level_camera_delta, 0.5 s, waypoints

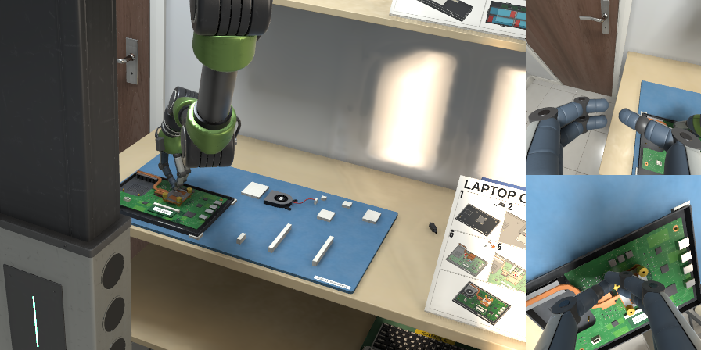R -159 959 1716, 11 99 -10, 72 -15 -68, 0, tips 0 -7 143, 12 -3 141, -12 12 145. L -411 736 1785, 16 68 71, 97 2 -24, 12, tips 0 15 129, 12 -14 130, -12 -14 131. Base. Camera 1854, 3 47 88, 100 -7 0

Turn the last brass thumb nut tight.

R499500500500500500500t500521487i500492494m500476487 L500500500t500499500i500500500m500501500 B500500500
